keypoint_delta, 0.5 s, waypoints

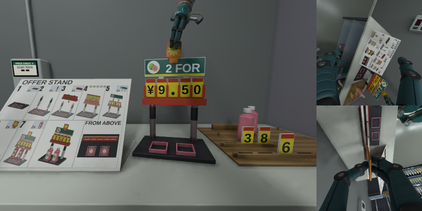R 68 -203 467, -26 96 -5, -15 -9 -99, 0, tips 0 -8 145, 12 7 147, -12 7 146. L -402 -191 -89, -15 75 65, -34 -66 67, 126, tips 0 75 145, 12 -74 147, -12 -74 147. Base. Head -46 6. Camera 224, 0 11 99, 100 0 0

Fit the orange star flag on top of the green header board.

R500512499501500506499500498t500531480i500473485m500474484 L500501499 B500500500 E501500
